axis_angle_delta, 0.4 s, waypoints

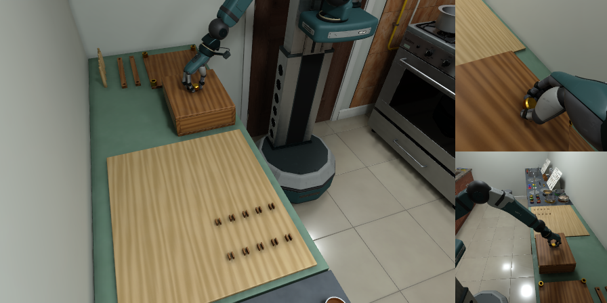R 223 -656 109, 2 1 -100, 19 -98 -1, 18, tips 14 30 125, 24 62 126, 6 64 125. Base. Camera 1267 -816 767, -69 20 -70, 26 96 1

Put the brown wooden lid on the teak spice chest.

position: 0.0 -0.1 0.1; rotation: 0.68 0.43 0.60 0.4; gripper: 2.4; thumb: 0.0 -0.4 0.0; index: 0.0 0.4 0.0; middle: 0.0 0.3 0.0
base: 0.0 0.0 0.0
